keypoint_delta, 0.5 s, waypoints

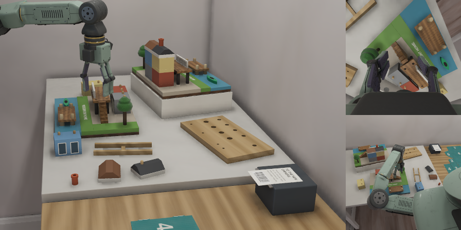R -235 514 1582, 1 100 1, -89 0 45, 72. Base. Camera 645, 1 36 93, 100 -2 0

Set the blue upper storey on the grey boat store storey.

R458502361461500459533499536 B500500500
